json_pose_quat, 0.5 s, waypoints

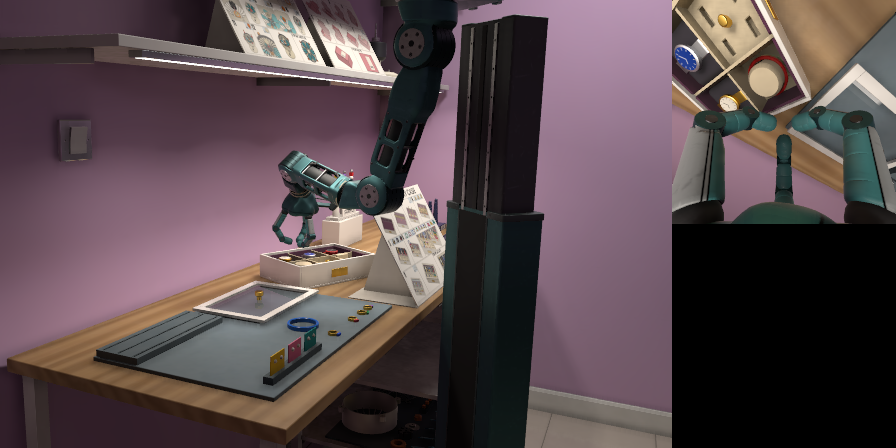R 230 -397 122, 5 -16 -99, 67 74 -8, 20, tips 0 -18 137, 16 9 137, -16 9 136. Base. Camera 783 1263 489, -37 -91 -17, -93 37 2
{"arm": {"position": [0.230, -0.397, 0.122], "rotation": [0.052, 0.357, 0.930, -0.065], "gripper": 0.020, "thumb": [0.000, -0.018, 0.137], "index": [0.016, 0.009, 0.137], "middle": [-0.016, 0.009, 0.136]}, "base": [0.000, 0.000, 0.000]}

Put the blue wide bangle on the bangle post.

{"arm": {"position": [0.303, -0.206, 0.121], "rotation": [0.026, 0.236, 0.971, -0.023]}}
